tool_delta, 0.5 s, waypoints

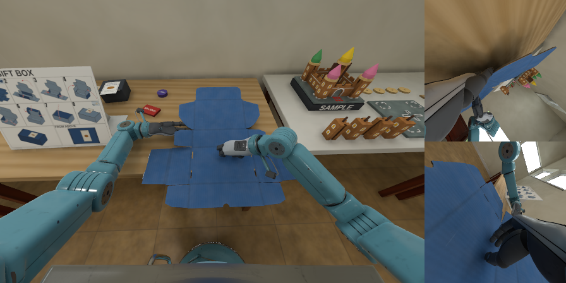R 67 480 314, -7 92 38, -98 -13 13, 23, tips 14 28 124, 21 66 125, 4 66 125. L -120 393 431, 78 -62 7, -61 -79 -6, 29, tips 54 -104 74, 27 -143 97, 4 -153 101. Base. Head 0 52. Camera 1300, 0 78 62, 100 0 0

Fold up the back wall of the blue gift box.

R507497514499502500507t512493501i499500501m500500500 L486523514493489500499t502501501i500500501m499503503 B500500500
